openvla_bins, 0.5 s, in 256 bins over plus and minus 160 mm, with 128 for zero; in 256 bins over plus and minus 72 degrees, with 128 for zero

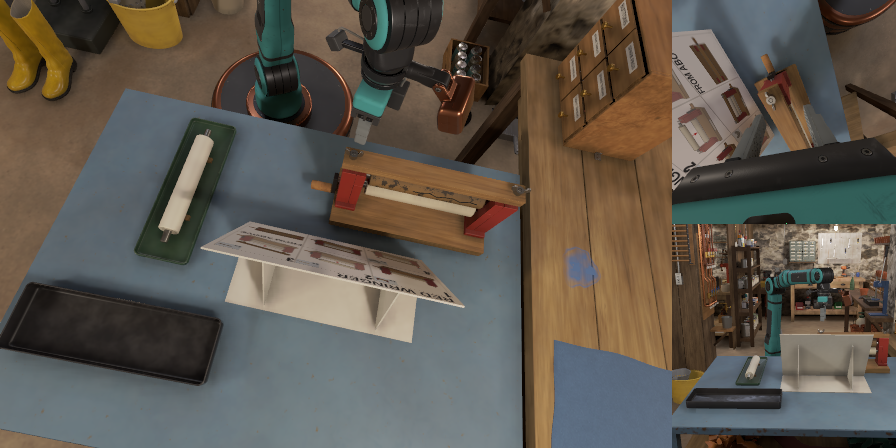R 57 -181 644, -10 36 93, 37 -85 37, 54. Camera 805, 10 -36 -93

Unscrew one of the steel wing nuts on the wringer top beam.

120 138 123 129 122 114 125
